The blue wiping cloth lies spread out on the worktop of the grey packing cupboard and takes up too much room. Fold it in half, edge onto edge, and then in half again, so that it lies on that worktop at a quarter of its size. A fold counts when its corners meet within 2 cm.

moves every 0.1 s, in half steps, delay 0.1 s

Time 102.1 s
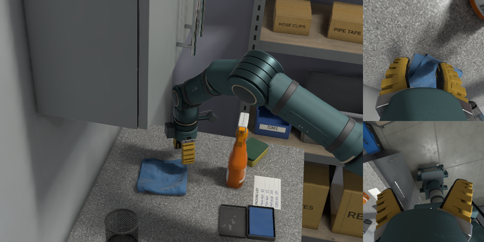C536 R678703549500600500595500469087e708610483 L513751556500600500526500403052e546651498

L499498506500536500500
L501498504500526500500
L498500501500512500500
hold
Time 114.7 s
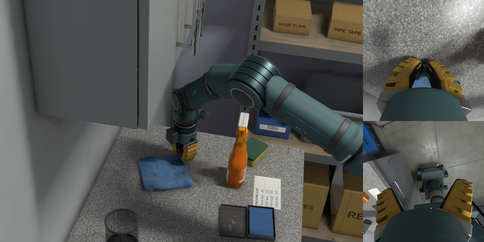C536 R678703549500600500595500469087e708610483 L513758563500600500560500420011e547658505

L501468502
L500472497500498500525e501482489
L501482494500486500500e500488490
L500494490500472500500
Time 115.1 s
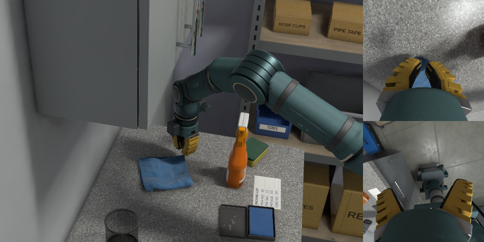C536 R678703549500600500595500469087e708610483 L514752563500600500561500421011e548654504

L500500487500464500500
L500500484500462500500
L502500486500464500500
L500498487500464500500
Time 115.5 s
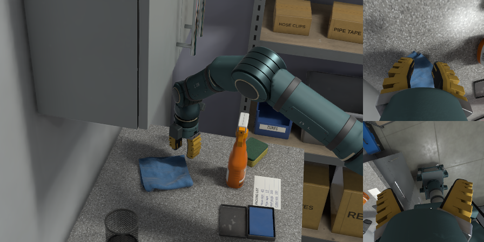C536 R678703549500600500595500469087e708610483 L514751560500600500579500439038e549652503

L500498487500464500500
L499500486500464500500
L500500487500464500500
L500500487499464498500
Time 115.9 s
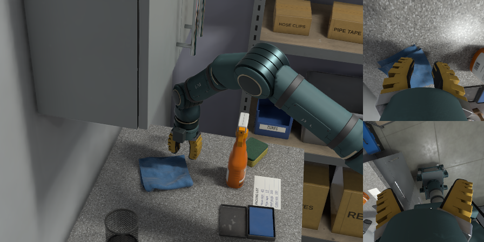C536 R678703549500600500595500469087e708610483 L514751558500600500592500461038e550649503

L500498487499466498500
L500500487500464500500
L500500487500464500500
L502500486500464500500
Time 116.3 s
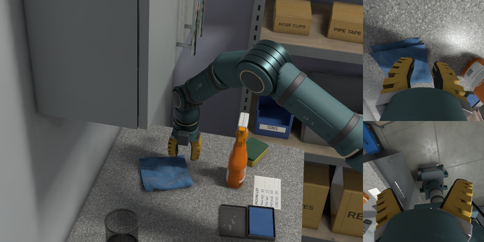C536 R678703549500600500595500469087e708610483 L514751555500600500599500486038e551647503

L500498484500464500500
L500498487500466500500
L500498487500468500500
L501500489500474500500
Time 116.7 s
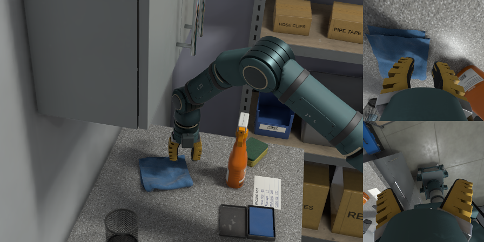C536 R678703549500600500595500469087e708610483 L514751552500600500599500511038e552645503

L501500492500484500500
L500500497
hold
hold
hold
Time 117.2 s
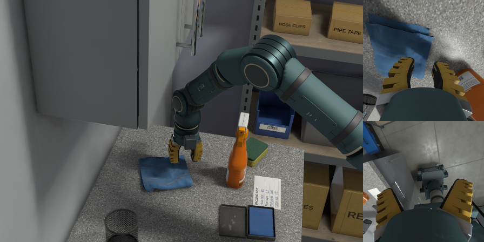C536 R678703549500600500595500469087e708610483 L514751551500600500598500521038e553644502

L498512501
L497524500500502503500
L497532500499502506500
L497534500499502506500
L497532500498502504500
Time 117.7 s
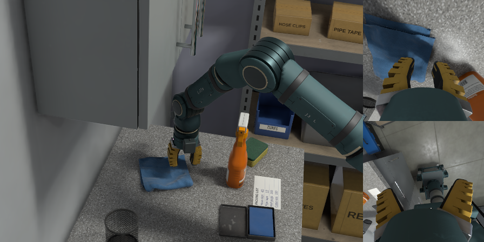C536 R678703549500600500595500469087e708610483 L514755551498600500598502520038e552646504

L499528498
L500522500
L500516500
L500510500
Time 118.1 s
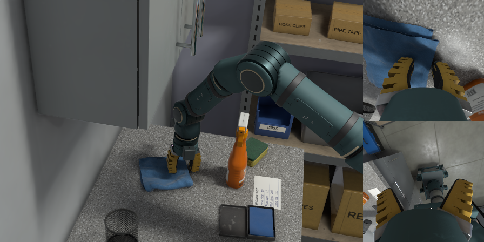C536 R678703549500600500595500469087e708610483 L513761550497600499598504519038e551650506

L500504500
hold
L500502500500500500486
hold
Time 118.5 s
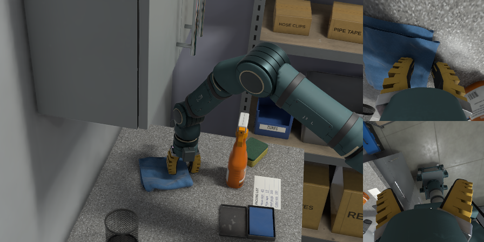C536 R678703549500600500595500469087e708610483 L513761551496600499598504519038e551651506

hold
hold
L502504499500500497495
hold
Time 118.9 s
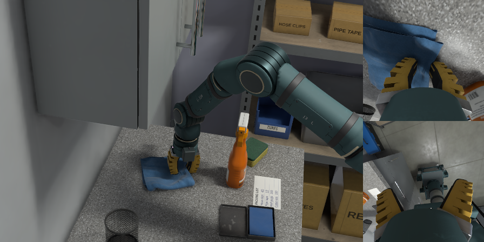C536 R678703549500600500595500469087e708610483 L513761551496600499598504519025e551651506

hold
hold
L503502500500500500490
hold
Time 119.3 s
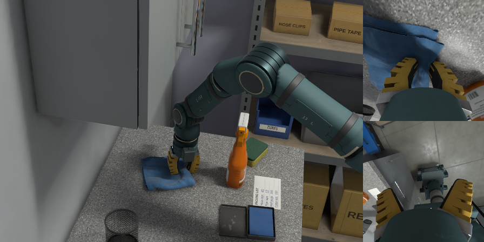C536 R678703549500600500595500469087e708610483 L513761551496600500598504519021e551651506

L501502502500500500494
L500502500
hold
hold
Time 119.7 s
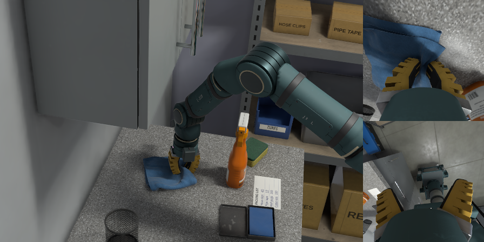C536 R678703549500600500595500469087e708610483 L513761551496600500598504519014e551651506

hold
L500500500499500498496
L500498500499500498490
L500500500500500500493
L500500500
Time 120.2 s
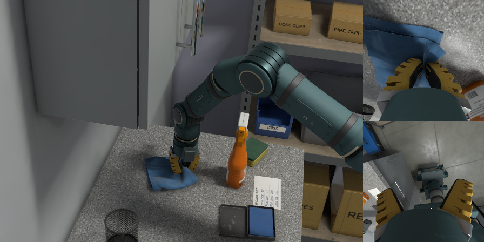C536 R678703549500600500595500469087e708610483 L513761551497600499598503519004e551651506

L500500500500500500495
hold
hold
hold
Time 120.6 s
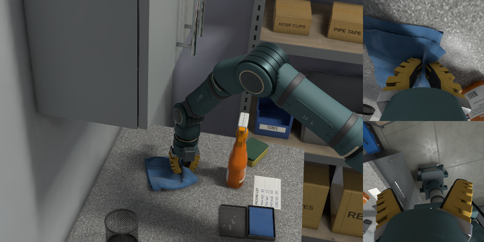C536 R678703549500600500595500469087e708610483 L513761551497600499598504519006e551651506

hold
hold
hold
L497492500
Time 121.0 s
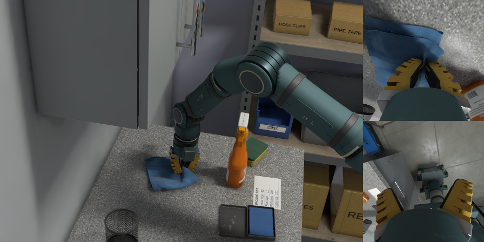C536 R678703549500600500595500469087e708610483 L513761551497600499598504519002e551651506

L494482499
L490472497
L489466496e499482483
L488464497
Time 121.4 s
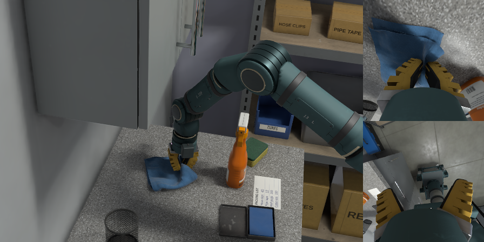C536 R678703549500600500595500469087e708610483 L512757550496600499598504519002e552649505

L486464496
L489472499
L492478499
L494488499
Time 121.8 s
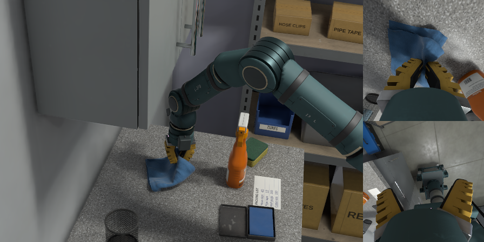C536 R678703549500600500595500469087e708610483 L509750550496600499598504519002e552645502

hold
hold
hold
hold
L498486497500502500500
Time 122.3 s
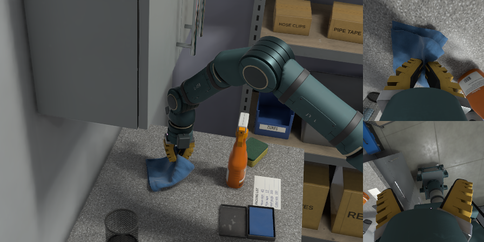C536 R678703549500600500595500469087e708610483 L509749550497600499598504519002e552645502

L493472495501508502500
L492460493501518504500
L494458492501530507500
L496460488499534508500
